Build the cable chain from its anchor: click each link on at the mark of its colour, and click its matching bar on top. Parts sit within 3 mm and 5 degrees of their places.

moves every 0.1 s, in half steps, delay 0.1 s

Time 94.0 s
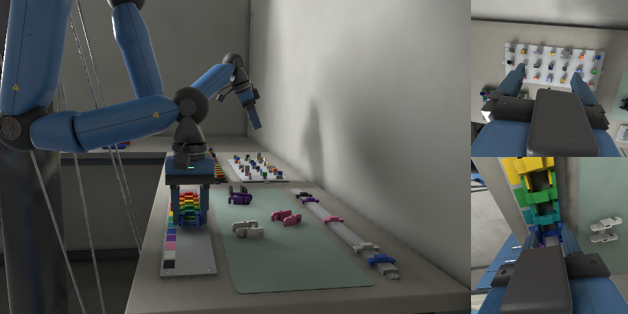C510 R477562426500600500599500515045e398514423 L518524580538591518507516402094e435514541

R498524499
R500524500
R500526500
R500528500
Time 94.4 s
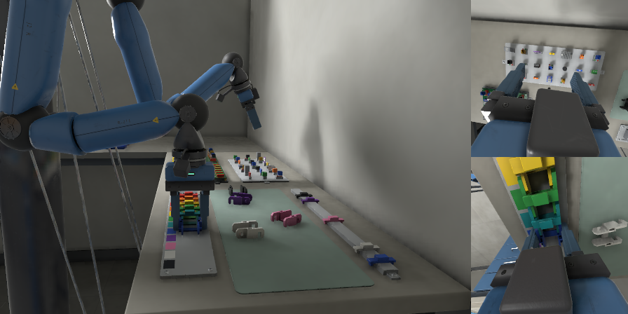C510 R477565426500600500599500515045e397514423 L517523581538591518507516402094e435514541

R500514500
R498500499
R498496499
hold
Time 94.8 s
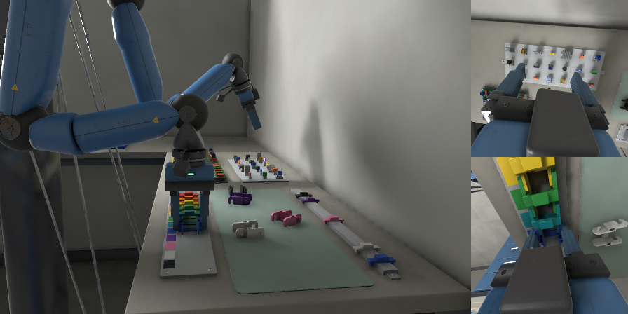C510 R477565426500600500599500515045e397514423 L518524580538591518507516402094e435514541

hold
hold
hold
R500498500500500500510
